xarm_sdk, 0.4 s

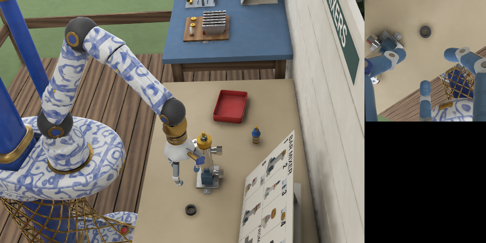R 483 -31 210, 2 0 -100, -88 -47 -2, 61, tips 0 -39 146, 33 19 147, -33 19 146. Base. Camera 800 -828 1227, -26 68 -68, 96 25 -11
arm.set_servo_cartesian([482.9, -31.3, 209.8, -179.0, -0.7, -62.2])
arm.set_gripper_position(367)
arm.move_thumb(0.0, -39.2, 146.1)
arm.move_index(33.4, 19.2, 146.5)
arm.move_middle(-33.1, 19.3, 146.4)
base.move(0.0, 0.0, 0.0)

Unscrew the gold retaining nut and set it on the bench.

arm.set_servo_cartesian([495.6, 31.8, 282.3, -179.6, -0.6, -61.2])
arm.set_gripper_position(370)
arm.move_index(33.2, 19.5, 146.6)
arm.move_middle(-33.4, 19.4, 146.4)
base.move(0.1, 0.1, 0.0)
